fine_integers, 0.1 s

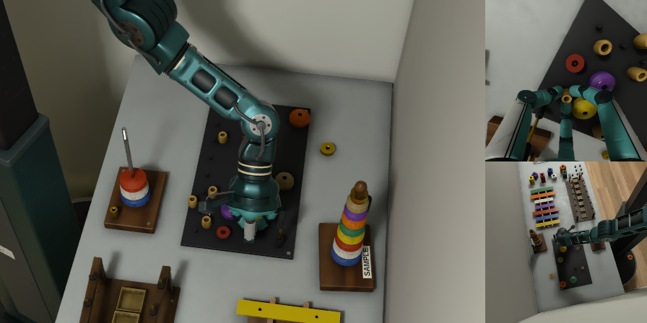R 50 -449 25, 0 0 -100, 93 38 0, 13, tips 0 -14 152, 13 8 152, -14 8 152. Base. Camera -667 -820 1332, 52 28 -81, 49 -87 1
4976,-44933,2484,-17504,-26067,17,1311,0,-1356,15171,1305,753,15228,-1381,797,15199,0,0,0

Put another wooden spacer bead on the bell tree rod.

4871,-44705,4400,-17508,-26071,27,27,0,-694,14834,255,182,14675,-501,266,14722,2,1,5
